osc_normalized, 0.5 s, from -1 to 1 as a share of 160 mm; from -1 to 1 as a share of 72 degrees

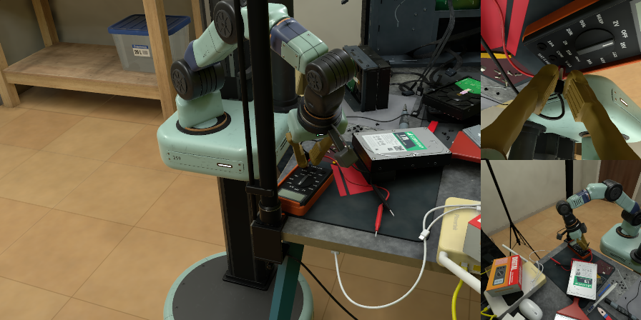R 159 258 57, -38 -26 -89, 56 -83 0, 8. Camera 908 479 541, -77 -36 -53, -38 92 -8

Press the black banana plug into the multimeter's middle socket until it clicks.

[0.004, -0.003, -0.026, -0.066, 0.105, 0.002, 0.85]
